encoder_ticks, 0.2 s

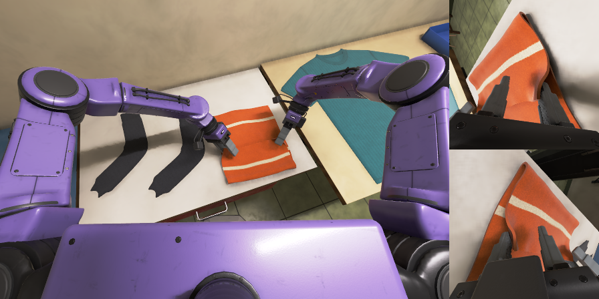R joints 105 22 20 71 15 -87 147, 463 -229 827, -54 35 -77, -65 42 64, 45. L joints 97 18 48 89 -13 -48 5, 417 -26 826, -34 -54 -77, 42 65 -64, 46. Torso joints 766. Base. Camera 113 -1 1461, 44 -1 -90, -2 -100 0
3238,2303,2281,2854,2220,1062,3716,45,3150,2247,2596,3059,1897,1507,2107,46,766,0,0,2048

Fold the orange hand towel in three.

3260,2303,2291,2812,2244,991,3753,45,3197,2273,2600,3061,1924,1447,2127,46,766,0,0,2048
